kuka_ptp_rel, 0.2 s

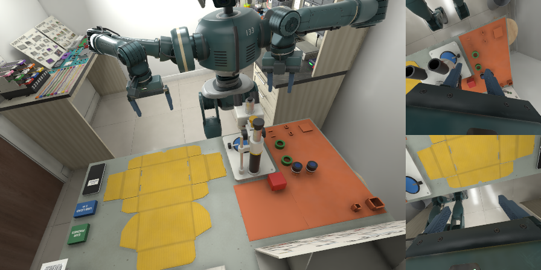R joints 1 109 16 123 -65 93 -144, 320 -358 246, 0 0 -100, 0 -100 0, 110. L joints 112 30 -87 111 -70 100 -131, 371 90 264, 4 8 -100, 55 83 9, 51. Torso joints 404. Base. Camera 897 -208 667, -69 0 -73, 15 98 -14

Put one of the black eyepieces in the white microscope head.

R: PTP_REL {A1 0.04, A2 -0.11, A3 -0.09, A4 0.09, A5 -0.12, A6 -0.02, A7 0.05}
L: PTP_REL {A1 -0.04, A2 4.05, A3 -5.05, A4 -3.14, A5 -3.40, A6 -0.43, A7 12.06}
